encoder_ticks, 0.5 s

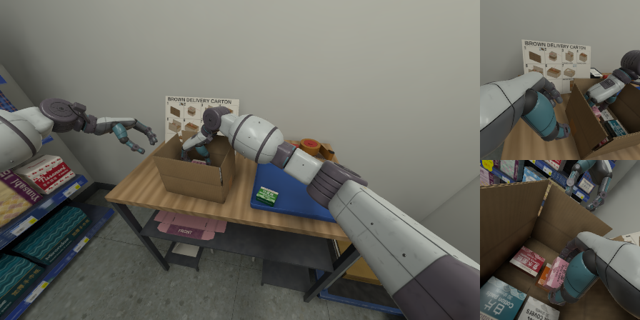R joints 95 13 -63 75 74 -71 -20, 806 158 66, -1 -3 -100, 28 96 -3, 76, tips 21 9 153, 30 105 155, 6 105 155. L joints 108 66 -80 84 123 -51 4, 804 348 180, -16 -62 -77, -97 25 0, 55, tips 22 -21 153, 29 -96 154, 5 -96 154. Torso joints 429. Base. Camera 225 -5 535, 79 -4 -61, -6 -100 0
3134,2192,1328,2906,2895,1245,1823,76,21,9,153,30,105,155,6,105,155,3278,2796,1136,3007,3451,1466,2092,55,22,-21,153,29,-96,154,5,-96,154,429,0,0,2048

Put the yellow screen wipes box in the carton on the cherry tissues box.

3139,2192,1327,2907,2898,1243,1825,84,21,5,153,30,109,155,6,110,155,3278,2796,1136,3006,3451,1467,2092,55,22,-20,153,30,-95,154,6,-96,154,429,0,0,2048
